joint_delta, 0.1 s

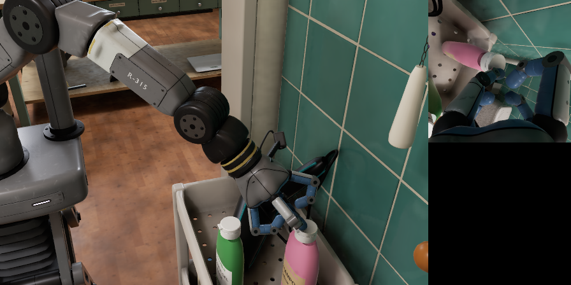R joints -50 47 76 3 13 56, 421 487 1073, 44 55 -71, 90 -26 35, 5, tips 0 1 122, 19 0 91, 0 19 91, -19 0 91. Torso joints 319. Camera 843 204 1543, -79 27 -54, 32 95 0

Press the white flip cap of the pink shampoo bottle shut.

R500502498499501501501t500499501i500500501m500500500r500500501
